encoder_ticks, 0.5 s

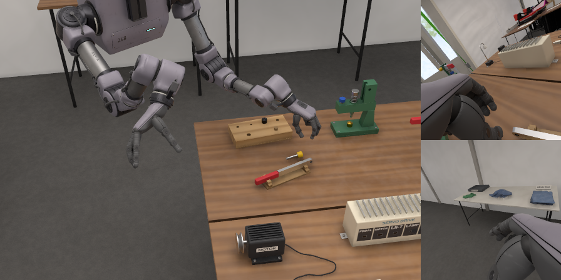R joints 60 0 81 136 103 -82, 722 -307 497, 69 -13 -71, -27 -96 -9, 96, tips 15 -12 123, 26 105 124, 5 106 125, -16 106 122, -40 102 103. L joints 13 12 85 -9 -52 37, 596 401 143, 25 0 -97, -84 -49 -22, 26, tips 15 -27 124, 22 -69 125, 5 -68 125, -11 -40 66, -27 -38 60. Torso joints 570. Base. Camera 1626 -756 1330, -65 44 -62, 59 81 -4
2725,2047,2967,3590,3224,1111,96,15,-12,123,26,105,124,5,106,125,-16,106,122,-40,102,103,2197,2182,3011,1941,1459,2471,26,15,-27,124,22,-69,125,5,-68,125,-11,-40,66,-27,-38,60,570,0,0,2048

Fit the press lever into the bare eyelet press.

2725,2047,2967,3591,3225,1111,96,15,-12,123,26,105,124,5,106,125,-16,106,122,-40,102,103,2239,2073,2947,1999,1462,2056,29,15,-25,124,23,-69,125,5,-69,125,-11,-40,66,-27,-38,60,570,0,0,2048
